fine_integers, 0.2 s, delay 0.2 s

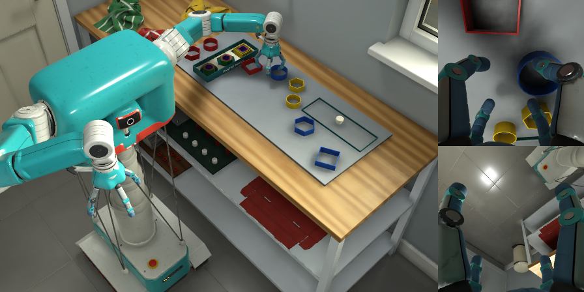R 431 -241 387, 0 0 -100, 0 100 0, 126, tips 0 -73 123, 72 0 123, 0 72 123, -72 0 123. L 93 707 75, 0 0 -100, -59 81 0, 71, tips 0 43 124, 42 0 123, 0 -42 123, -42 0 123. Base. Camera 1206 -560 1459, -50 44 -75, 67 74 -2
43080,-24105,38711,-4,31378,33,12610,0,-7259,12320,7239,0,12327,0,7239,12327,-7238,0,12328,9295,70661,7469,9756,-29809,20,7089,0,4251,12351,4197,0,12311,0,-4178,12290,-4155,0,12318,0,0,0

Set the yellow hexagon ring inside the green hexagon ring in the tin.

43073,-24107,38737,-8,31387,31,12610,0,-7253,12323,7235,0,12329,0,7235,12329,-7235,0,12329,18115,73387,7325,9011,-30034,-81,7099,0,4249,12356,4232,0,12314,0,-4214,12293,-4247,0,12321,-1,1,0
